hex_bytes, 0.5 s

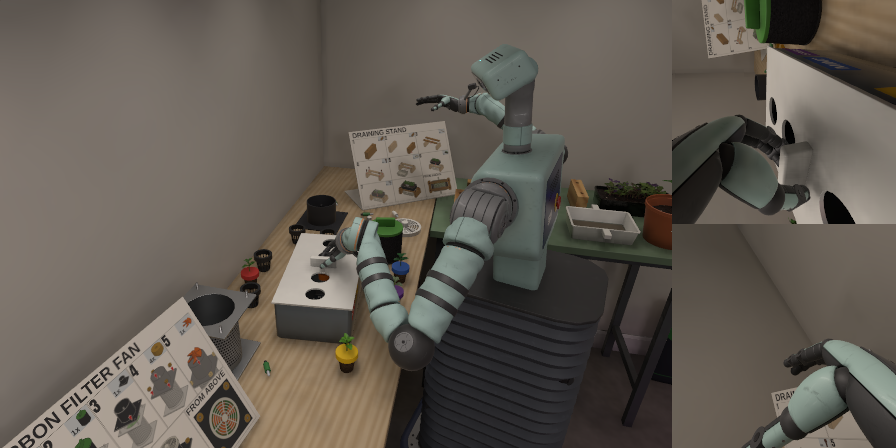R 316 441 1729, -92 15 -36, -37 -5 93, 81, tips 13 -10 103, 18 89 104, 3 90 105. L -35 696 1106, -66 75 9, -12 1 -99, 29, tips 12 -19 104, 20 -60 105, 6 -60 105. Base. Camera 829, 0 47 88, 100 1 0

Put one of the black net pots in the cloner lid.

8008008008008008000008008008008008008008008008008008008008008008003857FF88180280078F802800788801800800800
